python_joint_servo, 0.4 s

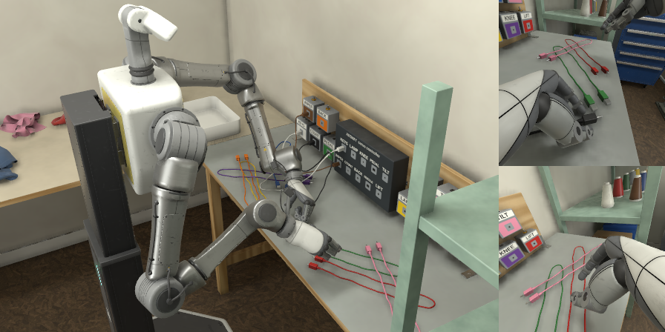R joints -25 16 -11 138 -27 -70 105, 421 -380 922, 69 18 -71, 26 -97 0, 12, tips 15 30 134, 16 71 136, 7 47 80, -11 44 71. L joints 76 24 -122 91 33 14 85, 444 -120 816, -58 -28 -77, -43 90 0, 12, tips 15 -31 134, 17 -71 136, 7 -47 80, -11 -44 71. Torso joints 789. Base. Camera -281 -1371 1916, 36 78 -52, 89 -44 -4
right.servo_j([-0.432, 0.284, -0.193, 2.403, -0.478, -1.217, 1.835])
right.gripper.move(0.012)
right.move_thumb(0.015, 0.030, 0.134)
right.move_index(0.016, 0.071, 0.136)
right.move_middle(0.007, 0.047, 0.080)
right.move_ring(-0.011, 0.044, 0.071)
left.servo_j([1.321, 0.418, -2.121, 1.584, 0.579, 0.241, 1.483])
left.gripper.move(0.012)
left.move_thumb(0.015, -0.031, 0.134)
left.move_index(0.017, -0.071, 0.136)
left.move_middle(0.007, -0.047, 0.080)
left.move_ring(-0.011, -0.044, 0.071)
torso.move(0.789)
base.move(0.000, 0.000, 0.000)

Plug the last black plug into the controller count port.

right.move_index(0.017, 0.071, 0.136)
left.servo_j([1.316, 0.367, -2.201, 1.455, 0.632, 0.497, 1.560])
left.gripper.move(0.003)
left.move_thumb(0.016, -0.036, 0.135)
left.move_index(0.017, -0.062, 0.136)
left.move_middle(0.006, -0.047, 0.080)
left.move_ring(-0.011, -0.044, 0.072)
